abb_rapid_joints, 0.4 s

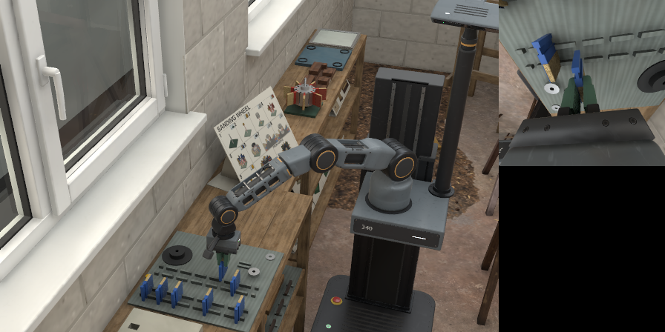R joints 46 65 52 0 63 131, 492 -442 92, 0 -1 -100, 6 -100 1, 9. Torso joints 489. Base. Camera 1991 143 1437, -81 -27 -53, -32 95 0
MoveAbsJ [45.7,64.6,51.5,-0.2,63.3,130.7], vmax, fine, tool0;
g_MoveTo 9.2;
Set_torso [489.2];
Set_base [0.0,0.0,0.0];

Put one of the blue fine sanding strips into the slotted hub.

MoveAbsJ [53.0,47.0,79.9,-0.2,52.8,105.8], vmax, fine, tool0;
g_MoveTo 0.3;
Set_base [0.3,0.0,0.0];
